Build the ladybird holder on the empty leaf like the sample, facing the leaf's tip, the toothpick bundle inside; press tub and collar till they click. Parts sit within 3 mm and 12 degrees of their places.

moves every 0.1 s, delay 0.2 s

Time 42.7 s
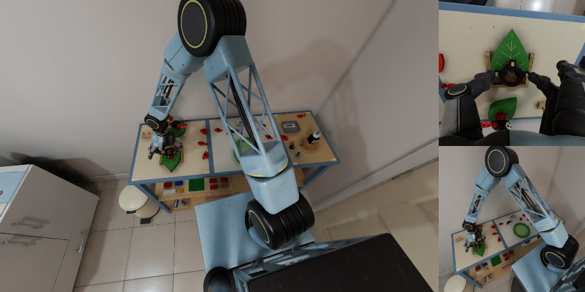C556 R426707373493600499401493489067t500454676i530597676m500544678r470603674e496544353

R500501500
hold
hold
Rt500511498i500500499m500483497r500506496
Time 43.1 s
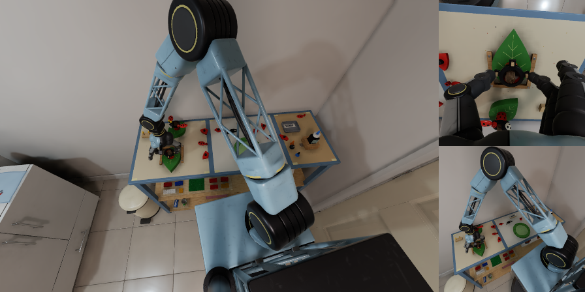C556 R426707373499600500401499489067t500454676i530597676m500544678r470603674e492545351

R500501500t500520496i500502498m500470493r500508495
Rt500529493i500502499m500458487r500507495
R500501500i500499500r500505497
R500502500t500529493m500457486
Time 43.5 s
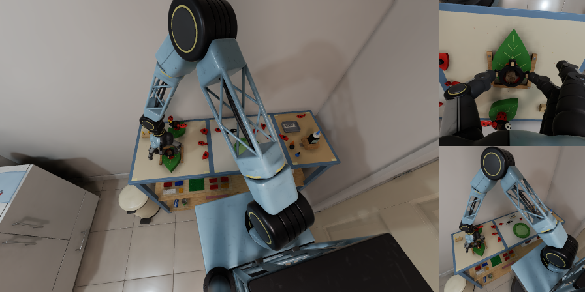C556 R426708373499600500401499489066t500455675i530598675m500544678r470606672e491545351

R500503500i500497501r500497502
R500506500i500498501r500498501
R500508500
R500510500m500458487r500499500
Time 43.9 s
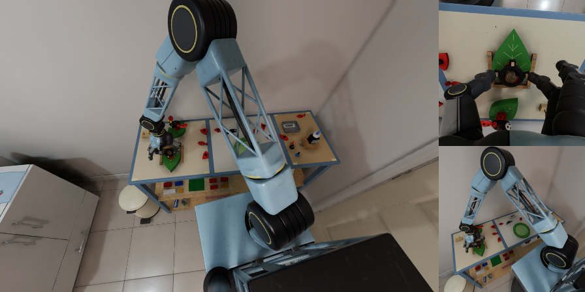C556 R426708373499600500401499489065t500455675i530596675m500543678r470608670e491545351

R501513500r500497502
R501516500r500495503
R501517500
Rr500498501
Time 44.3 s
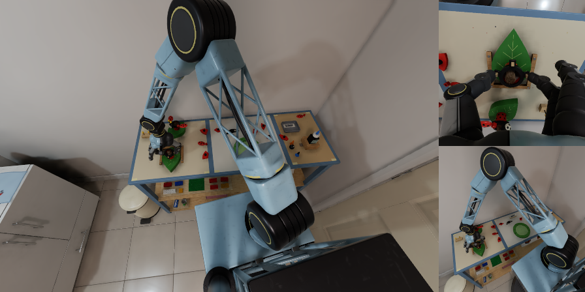C556 R426708373499600500401499489064t500455675i530595676m500542677r470605672e490545352

hold
Rr500499500
hold
Rt500521496m500468492
R500510501t500507499m500489499r500501500
R500504501t500499500m500500501
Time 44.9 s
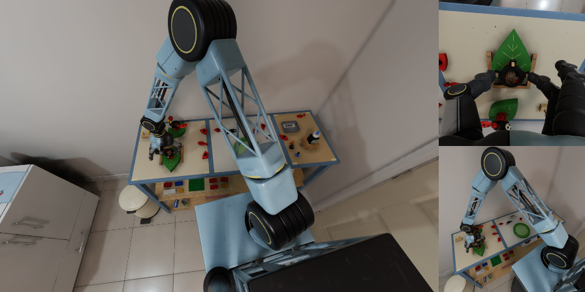C556 R426708374498600500401498489064t500455675i530595676m500542677r470601674e491545352

R499502500m500501500
Rt500499500
R500502500m500499500
Rt500498500m500502500
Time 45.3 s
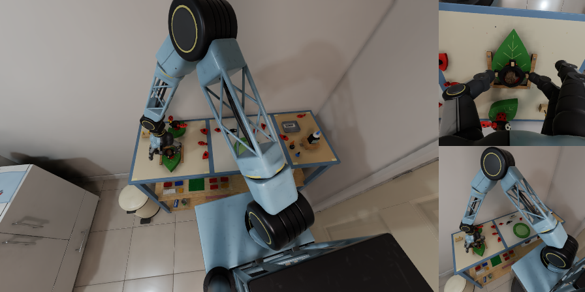C556 R426708373499600500401499489069t500453675i530595676m500545677r470602674e492545351

Rt500494501i500510495m500506501r500507495
R501501500t500491501i500519489m500509501r500515490
Rt500491501i500520488m500509501r500516488
Rt500495500i500519487m500504500r500513491
R500500500t500499500i500513491m500501500
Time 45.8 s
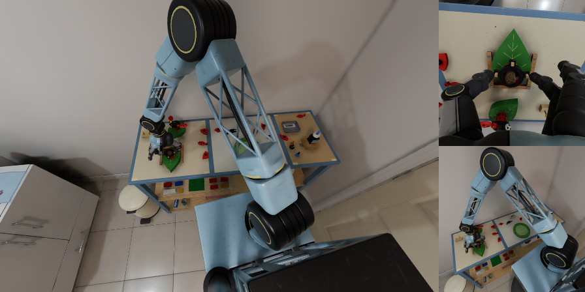C556 R426708373499600500401499489078t500448675i530603672m500550678r470608670e491545351

Rt500501500i500508494m500499500r500504497
Ri500504497r500505496
Rt500496502i500501499m500504502r500505495
Rt500483504i500503497m500517503r500506495
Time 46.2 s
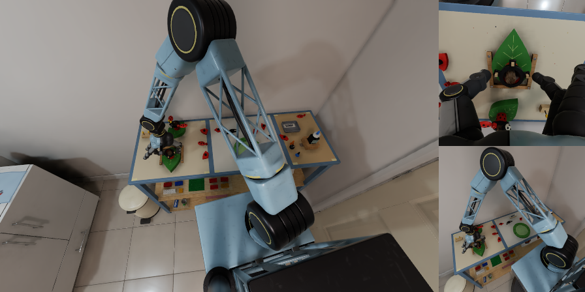C556 R426708373499600500401499489087t500444676i530623658m500554678r470618663e491545351

Rt500474503i500502498m500529501
Rt500471499i500503497m500530498
Rm500521497
Rt500489498
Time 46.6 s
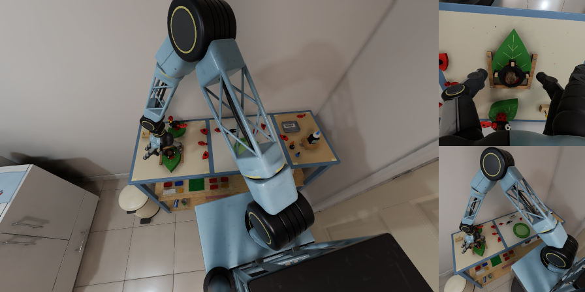C556 R426708373499600500401499489115t500431679i530623659m500569681r470622660e491545351

Rt500492498
hold
R501498500
R503487501500501500500
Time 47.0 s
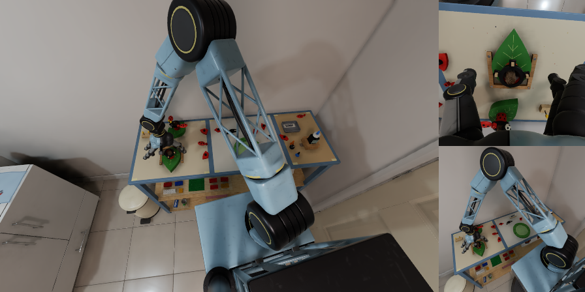C556 R426708373499600500401499489152t500411677i530622659m500590678r470623658e491545351

R509477503500504500500
R527476509500511500500
R545482514499519500500
R557489519499525500500
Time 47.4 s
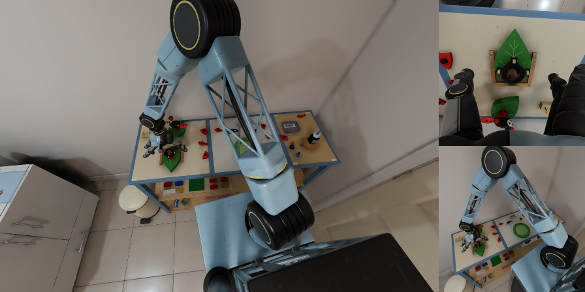C556 R428703374499600500400499491152t500407676i530622659m500590678r470623658e494542350

R560493520500527500500
R561497520500528499500
R561498520500529499500
R561499520500530500500
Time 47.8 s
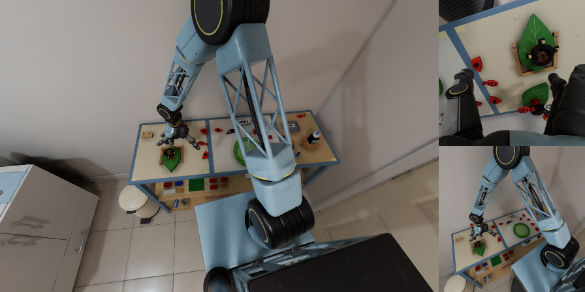C556 R450698381499600500403499524152t500407676i530622659m500590678r470623658e506533346

R561498519500531500500
R561498519500532499500
R560499519499532499500
R559499519500531499500
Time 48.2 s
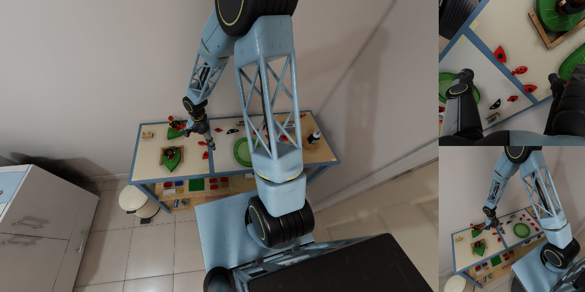C556 R476697389498600500423499564152t500407676i530622659m500590678r470623658e517529345

R559499519500531499500
R557498518500532499500
R556499518500532500500
R556499518500532499500
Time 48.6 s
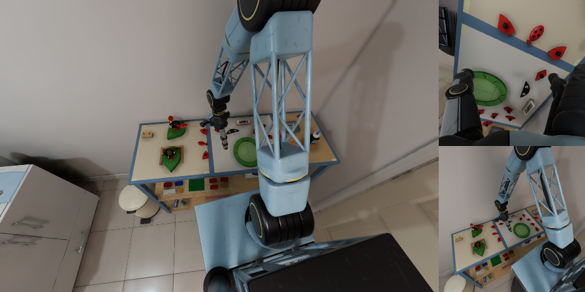C556 R501697397499600500460500592152t500407676i530622659m500590678r470623658e527527345

R556500518500532499500
R555500518500531499500
R555501518500531499500e519505508
R555502518501532499500e518506509
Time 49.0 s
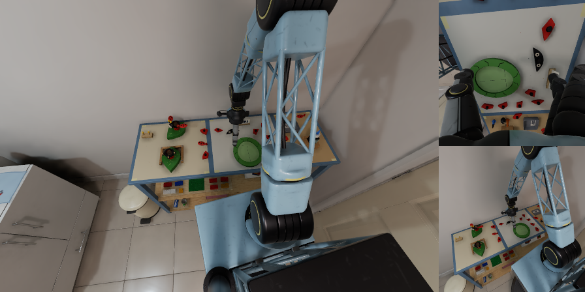C556 R525696405499600500508500600152t500407676i530622659m500590678r470623658e535528347

R555502518501532499500e515507511
R554503517500532499500e513509512
R554504518500532499500e513512513
R555505518501531499500e513513514
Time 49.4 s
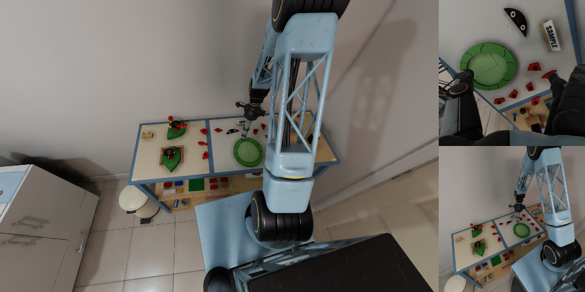C556 R548697413500600500553500585152t500407676i530623659m500590678r470623658e542530351

R555506517501531500500e513515516
R556506518501532499500e514517518
R557507518500532499500e514519518
R557507518500531499500
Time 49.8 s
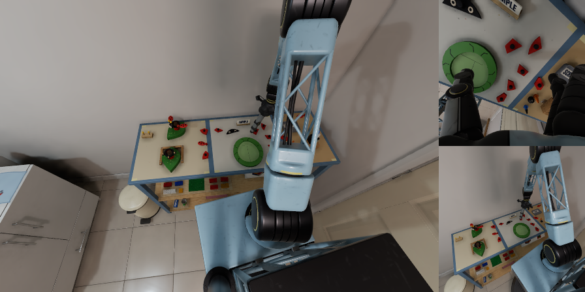C556 R571699420500600500586500552152t500407676i530623659m500590678r470623658e549536357

R557507518501531499500
R558507519501532499500
R560508519500532499500
R560508519500531499500
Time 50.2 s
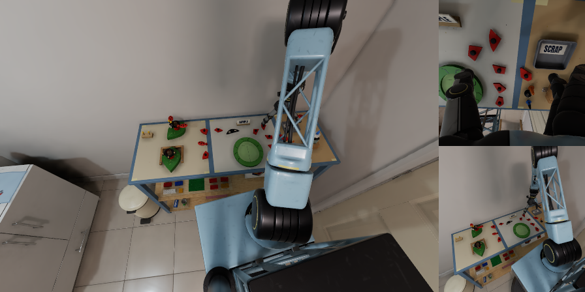C556 R596702428500600499600500507152t500407676i530623659m500590678r470623658e555545365

R560507519501530499500
R560507519501530499500
R560508520501529499500
R560509520501528499500
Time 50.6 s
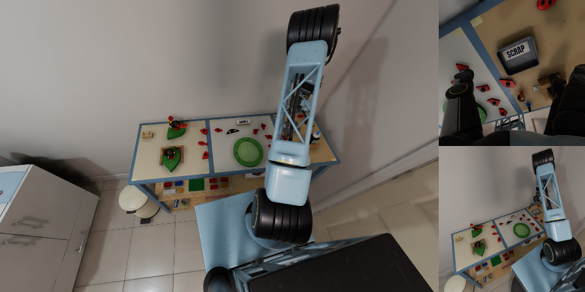C556 R621705436500600499592499461152t500407676i530623659m500590678r470623658e564558374

R560508519501526498500
R556509518501524498500
R549510516501520499500
R535512511501512500500
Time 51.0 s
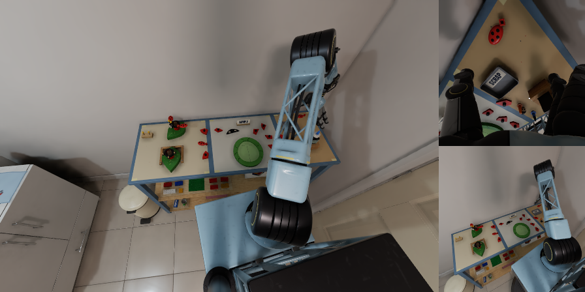C556 R647709445501600498568498426152t500407676i530623659m500590678r470623658e575575381

R521512506501505499500
R508507503
R502502501
hold
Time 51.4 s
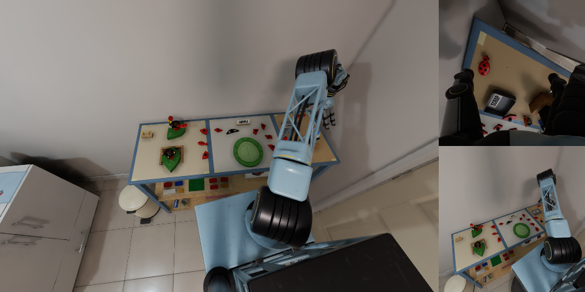C556 R662714450501600498551498414152t500407676i530623659m500590678r470623658e585590383

hold
hold
hold
hold
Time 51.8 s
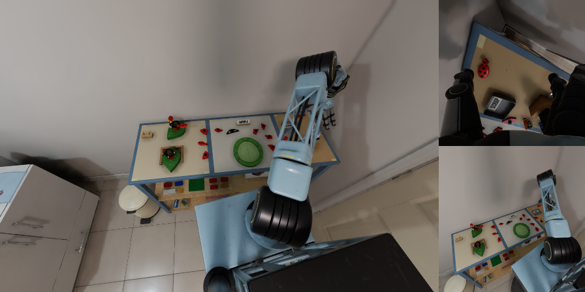C556 R663714450501600499551498414152t500407676i530623659m500590678r470623658e586591383

R498507503
R496514505
R496520506
R497520505
R499518502
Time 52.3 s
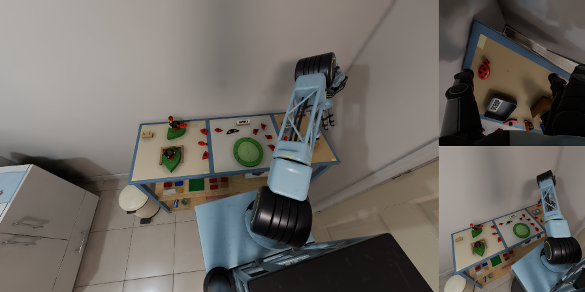C556 R663717451501600499551498414152t500407676i530623659m500590678r470623658e586593384

R500513500
R500507498
R500502496
R501500490
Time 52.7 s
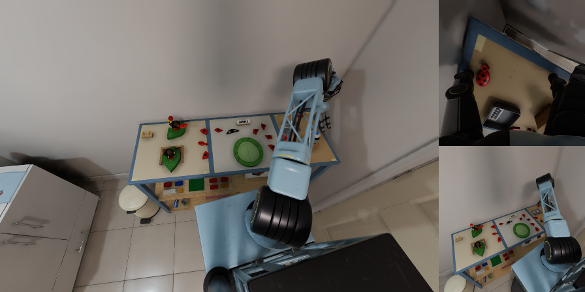C556 R662725452501600498551498414152t500407676i530623659m500590678r470623658e586598385

R502499485
R502499481
R501500480
R502500481
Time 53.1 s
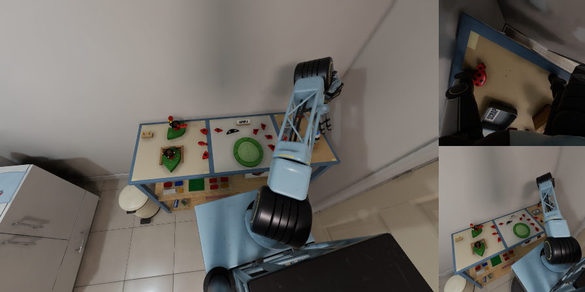C556 R662725449502600499551498414152t500407676i530623659m500590678r470623658e586596385

R502500482
R501499486
R500498491
R500496497
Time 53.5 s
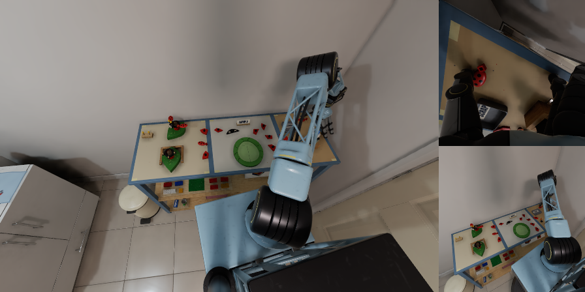C556 R663725440502600499551498414152t500407676i530623659m500590678r470623658e587590383

R500492501
R500485502
R499480502
R499485502
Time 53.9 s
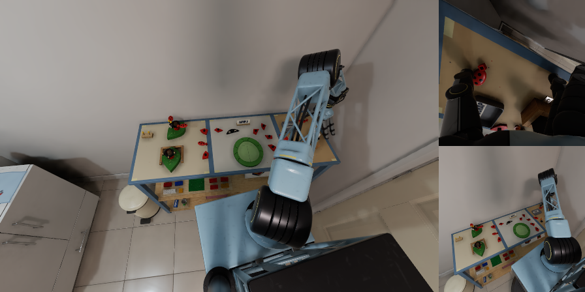C556 R663723438502600499551498414152t500407676i530623659m500590678r470623658e586588382

hold
hold
hold
hold
